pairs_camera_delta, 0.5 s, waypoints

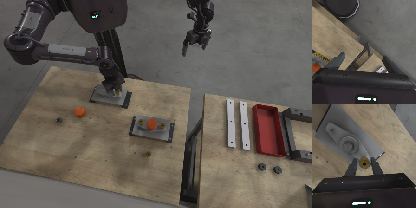R -229 -73 944, -2 46 89, 80 -53 29, 39. L 202 -284 851, -1 46 89, 91 -36 20, 110. Base. Camera 896, 1 -46 -89

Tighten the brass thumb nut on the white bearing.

R: position x=+0 y=+0 z=+0 rotation rx=+1.1 ry=-26.2 rz=-51.6 grip=-4 | L: position x=+0 y=+0 z=+0 rotation rx=-0.1 ry=+0.0 rz=+0.0 | base forward=+0 left=+0 turn_left=+0.0
